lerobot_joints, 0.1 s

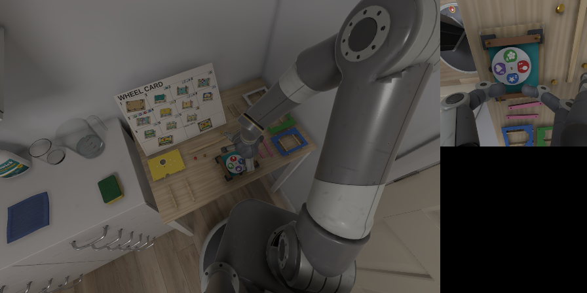R joints -10 34 25 133 -46 21 27, 377 217 63, 0 4 -100, 79 61 3, 29, tips 0 -27 157, 30 124 157, 0 25 160, -30 121 161. Torso joints 831. Base. Head 20 62. Camera 0 179 861, 44 16 -88, 35 -94 0
{"j1.pos": -9.7, "j2.pos": 33.8, "j3.pos": 25.2, "j4.pos": 133.3, "j5.pos": -46.0, "j6.pos": 21.1, "j7.pos": 26.6, "grip.pos": 19, "thumb_x.pos": 0.0, "thumb_y.pos": -26.9, "thumb_z.pos": 157.5, "index_x.pos": 30.3, "index_y.pos": 124.0, "index_z.pos": 157.4, "middle_x.pos": 0.0, "middle_y.pos": 25.0, "middle_z.pos": 160.1, "ring_x.pos": -30.3, "ring_y.pos": 120.6, "ring_z.pos": 160.6, "t1.pos": 830.8, "forward.pos": 0.0, "left.pos": 0.0, "turn_left.pos": 0.0, "pan.pos": 20.3, "tilt.pos": 62.2}

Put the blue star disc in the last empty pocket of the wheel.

{"j1.pos": -9.3, "j2.pos": 33.1, "j3.pos": 26.1, "j4.pos": 133.6, "j5.pos": -45.6, "j6.pos": 21.9, "j7.pos": 25.9, "grip.pos": 17, "thumb_x.pos": 0.0, "thumb_y.pos": -26.3, "thumb_z.pos": 157.5, "index_x.pos": 30.3, "index_y.pos": 124.6, "index_z.pos": 156.9, "middle_x.pos": 0.0, "middle_y.pos": 23.5, "middle_z.pos": 159.6, "ring_x.pos": -30.3, "ring_y.pos": 124.3, "ring_z.pos": 157.5, "t1.pos": 830.8, "forward.pos": -0.1, "left.pos": 0.0, "turn_left.pos": 0.0, "pan.pos": 20.3, "tilt.pos": 62.2}
